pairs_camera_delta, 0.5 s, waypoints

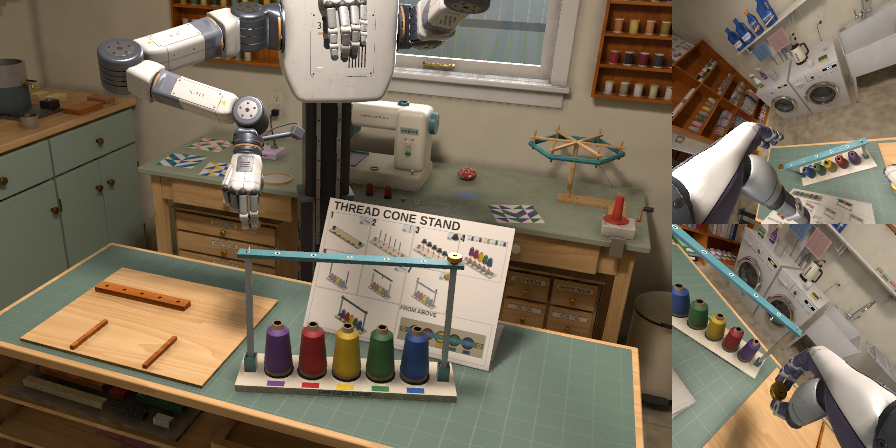R -175 -6 1416, -2 91 40, -6 40 -91, 19, tips 15 28 124, 23 63 126, 6 60 126, -10 43 55, -22 42 51. L -6 -321 1240, -2 92 40, -17 -40 90, 96, tips 15 12 123, 21 -106 124, 4 -106 125, -13 -107 122, -28 -104 102. Base. Camera 840, 2 -92 -40

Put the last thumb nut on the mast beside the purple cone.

R: position x=+11 y=+2 z=-124 rotation rx=+0.0 ry=-13.3 rz=-6.2 grip=-16 thumb thumb_x=+0 thumb_y=+14 thumb_z=-4 index index_x=+0 index_y=-8 index_z=-2 middle middle_x=+0 middle_y=-6 middle_z=-3 ring ring_x=+0 ring_y=+0 ring_z=+0 little little_x=+0 little_y=+0 little_z=+0 | L: position x=+0 y=+0 z=+0 | base forward=+0 left=+0 turn_left=+0.0
